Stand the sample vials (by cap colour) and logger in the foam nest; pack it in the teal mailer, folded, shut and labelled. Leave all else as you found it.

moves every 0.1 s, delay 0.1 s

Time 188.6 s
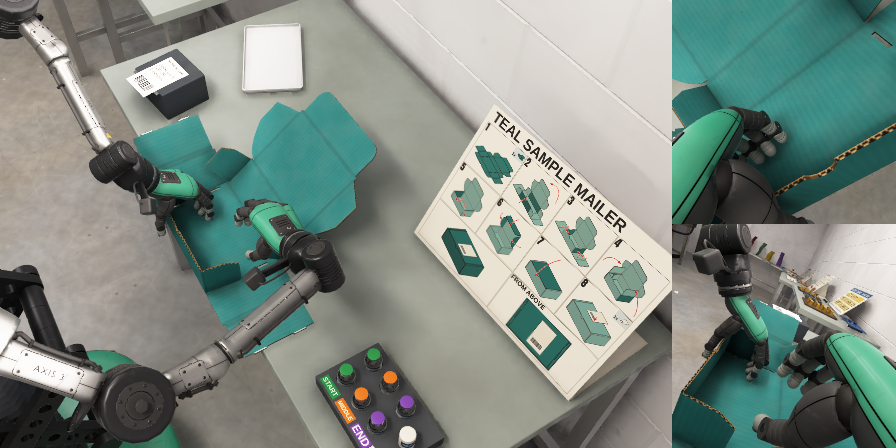C553 R463753433458586530464454581043t532526625i522588625m504581627r488579622l473578609e435720345 L427777462493600494414491449076t515500625i522405625m503412624r487414621l473412609e361686511

Rt502562456i503530482m500551478r496552477l490534482
Ri502513490l492528481
Rt488518487i501509491m500510491r499511491
Rt492505498i501507493m500506495r500505494l498508492
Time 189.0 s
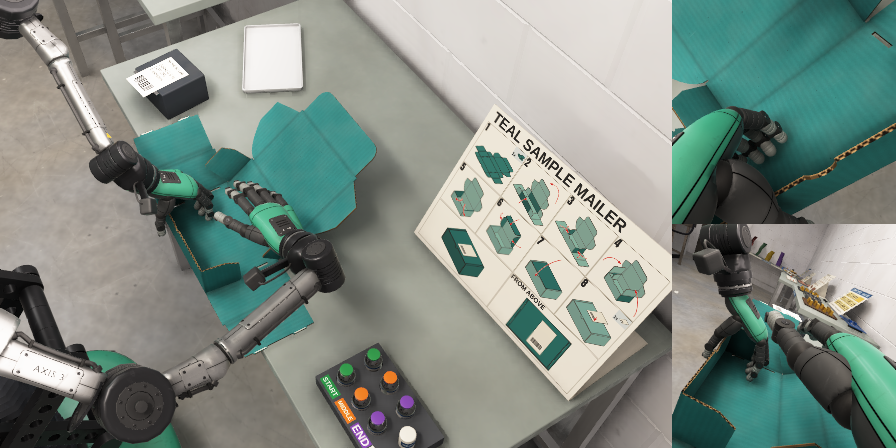C553 R463753433458586530464454581028t564598577i526637604m504647608r483640603l462615593e435720345 L427777462493600494414491449076t515500625i522405625m503412624r487414621l473412609e361686511

R502504501t496502499m500504496
R505522502l500502498
R509542504e499505518
R509548505e499505523
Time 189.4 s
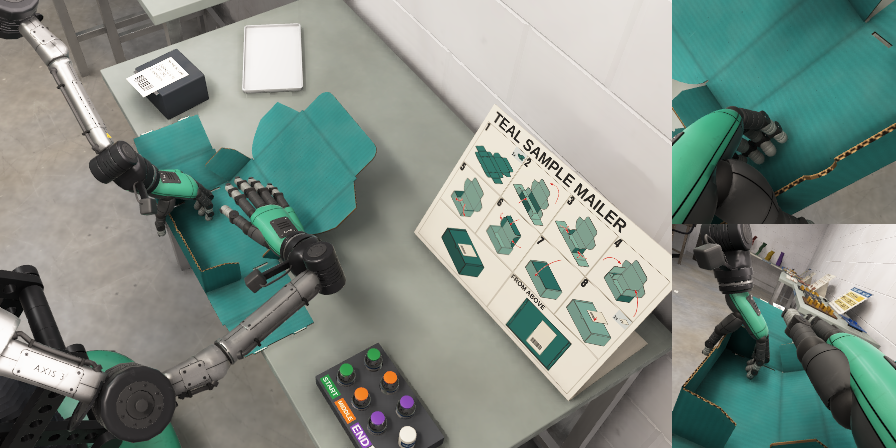C553 R463756433458586530464454581029t556604574i527644597m504653603r483645597l460623585e435721346 L427777462493600494414491449076t515500625i522405625m503412624r487414621l473412609e361686511

R508542504500500500500e498504523
R504532502e498503518
R501522500
R497514498
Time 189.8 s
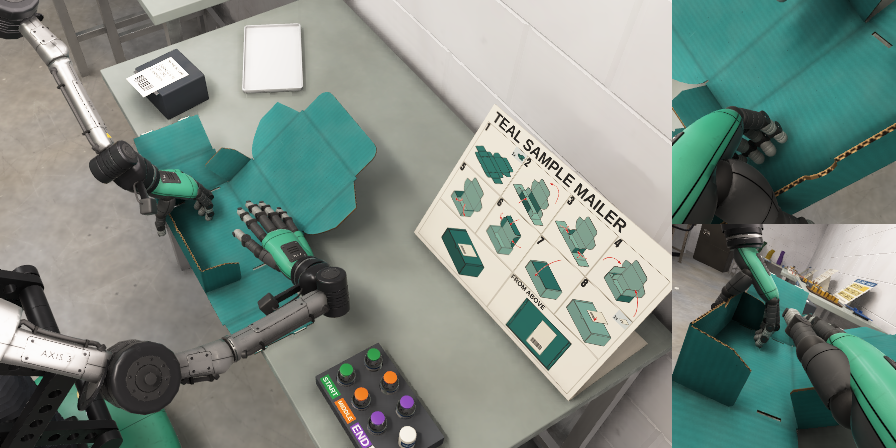C553 R466774434457585530464453581029t556604574i527644597m504653602r483645597l460623585e434722355 L427777462493600494414491449076t515500625i522406625m503412624r487414621l473412609e361686511

R493511496
R489507494
R487505493
R485507493l500499501
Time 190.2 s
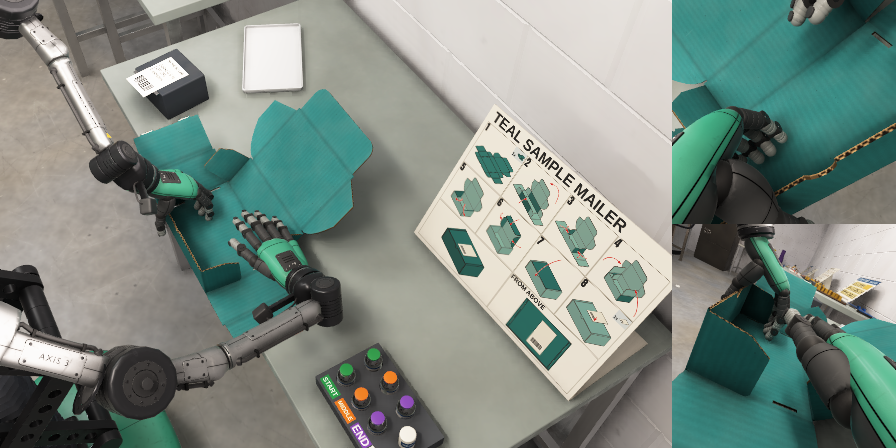C553 R463778432458586530464454581029t556604574i527644597m504653602r483645597l460624584e432725353 L427777462493600494414491449076t515500625i522405625m503412624r487414621l473412609e361686511

R485508494
R484510495l500498502
R484511495l500498503
R484513495l499498502
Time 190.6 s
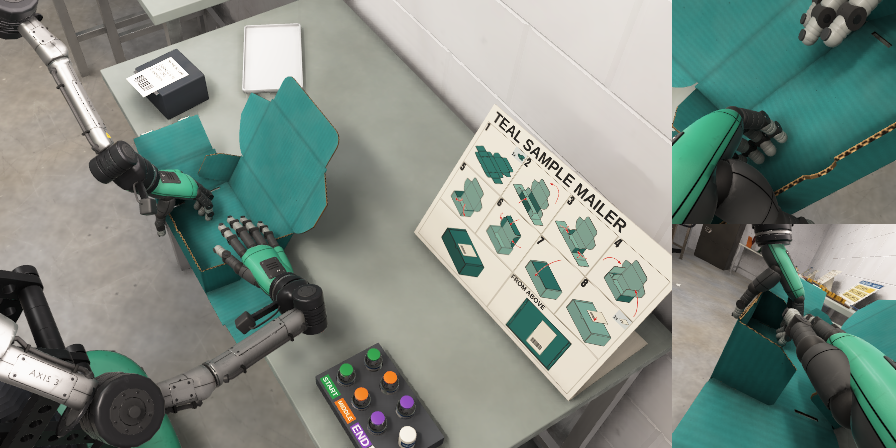C553 R456779429460586532463453580029t556604574i527644597m504653602r483645597l461624583e429727345 L427777462493600494414491449076t515500625i522405625m503411624r487414621l473412609e361686511

R485514496l499497503
R486514496l498497504
R487512496
R491510497l498497504
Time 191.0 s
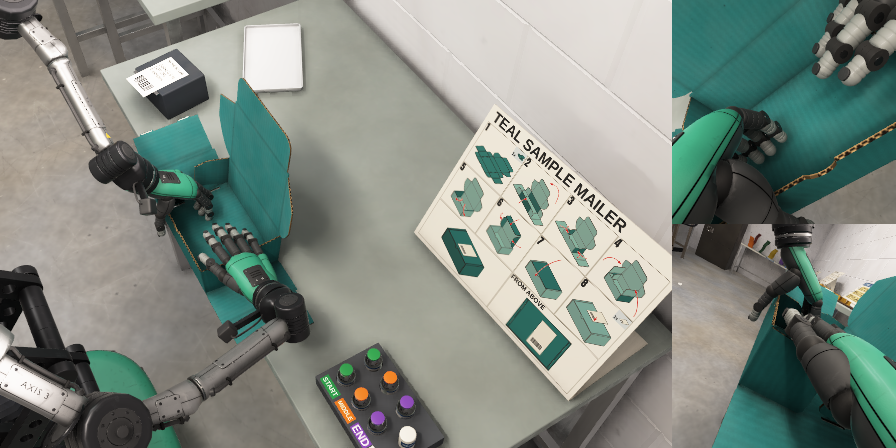C553 R449781427461586532462453580029t556604574i527644597m504653602r483645597l461624584e425730339 L426777462492600494414490449077t515500625i523405625m504411624r487414621l473412609e361686511

Rt499500500l498498502
Rl498498502
Rt502499502
hold
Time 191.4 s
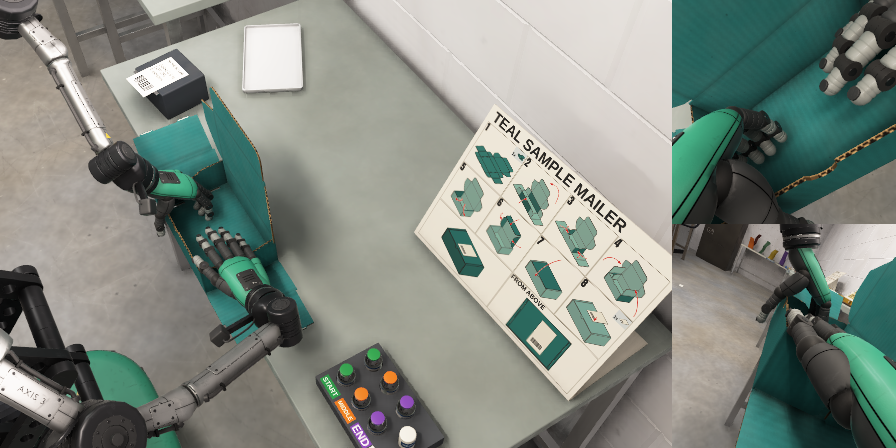C553 R447782426460586532463453580028t553605573i527644597m504653602r483645597l461622586e424730337 L426777462493600494414491449078t515500625i523405625m504411624r487414621l473412609e361686511

Rl497499500 L495508500498500505500t500500499i498503501m500498501
Rt502498502 L493497498498501504500t500501500i498502501m500496501r500496500l500497500e499493501
L491483496500501501500t500502500i499501501m500496501r500492500l500494498e496486504
Rl498500498 L491468495502501497500t500502500i500498500m500497500r500491500l500495498e493482506
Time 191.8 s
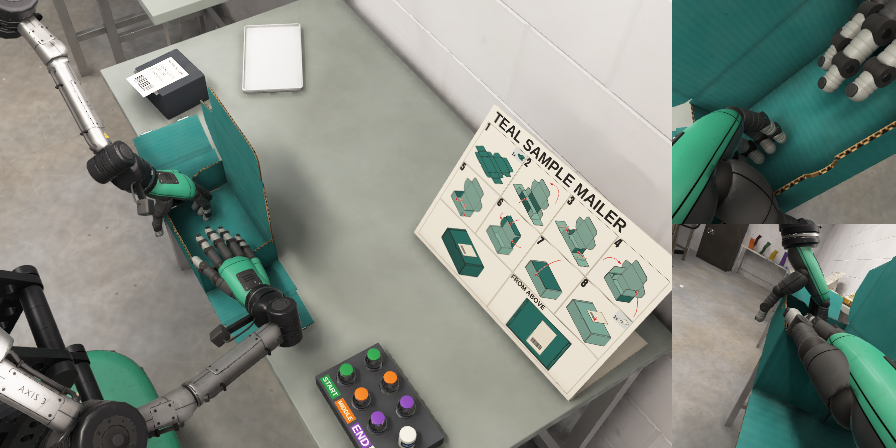C553 R447782426460586532463453580029t556604573i527644597m504653602r483645597l460621588e424730337 L425777461491599494414489450079t515500624i521406625m504408625r487413621l472411609e360685512

Rl498501497 L489459494504501494500m500497500l500495498e490481507
Rl499501496 L487456494505500491500l500496499e489481507
Rl499502495e502498502 L489463495505500492500e492484505
Rt498499503l500502496 L494482498
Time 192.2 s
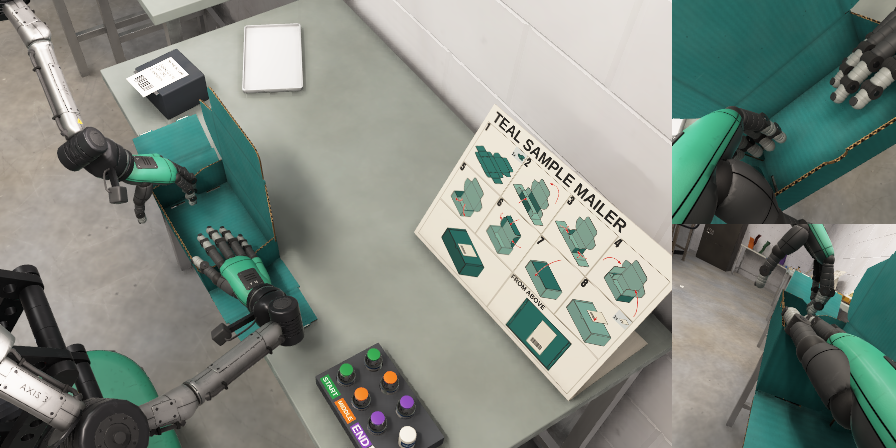C553 R447782426459586531463453580029t557604573i527644597m504653602r483645597l459621588e424730337 L420761459501600499413500450083t515502624i521404625m504404625r487404621l472403606e356677514

Rl500501497 L500495500
Rl501501498
Rt497499504l501502497
Rl501501499 L500500500
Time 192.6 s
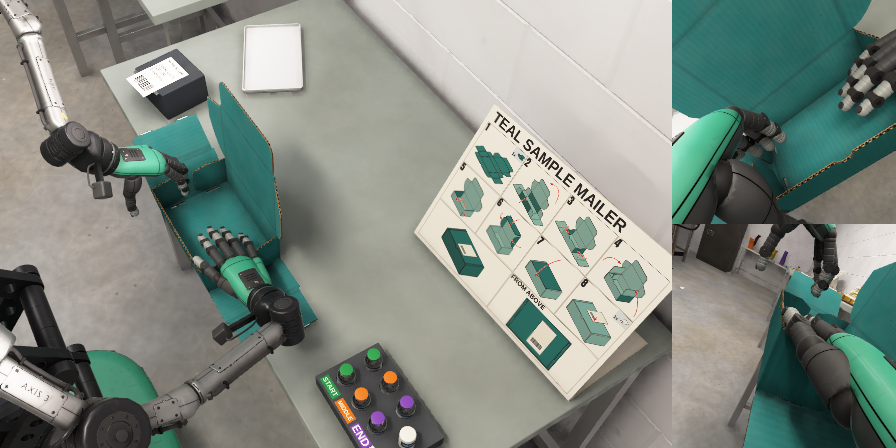C553 R447782426458585531464453581030t557604573i527644597m504653602r483645597l459622583e425729337 L419756459504600502413504451083t515502624i521404625m504404625r487404621l473404606e355675515

Rt496499504
Rl500500501 Le496511502
Rl500500502 Le490525505
Le485536506
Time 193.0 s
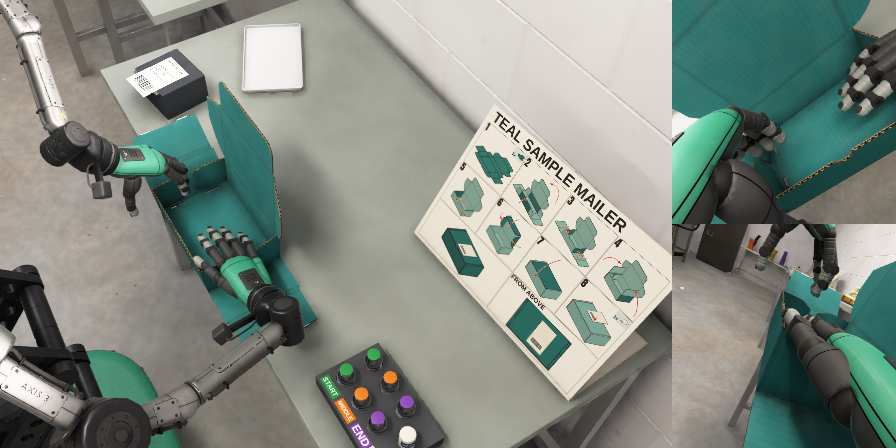C553 R447782426458585531464453581030t556604574i527644597m504653602r483645597l460624582e425729337 L419756459504600502413504451083t515502624i521404625m504404625r487404621l473404606e355677515

Le484538504
Rt498499503 Le485536501
Rl500499501 Le485535498
Rl500499502 Le485535496
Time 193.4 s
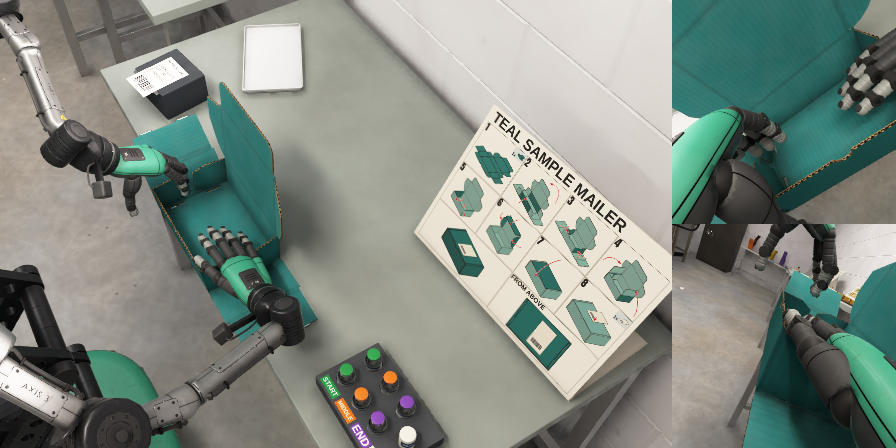C553 R447782426458585531464453580029t555604574i527644597m504653602r483645597l460624583e425730337 L419756459504600501413504451083t515502624i521404625m504404625r487404621l473404606e349692517

Rl500499502 Le486534494
Rl500499502 L500502501501500500500e486533493
Rl500498503 Le486533490
L501501500e486532488
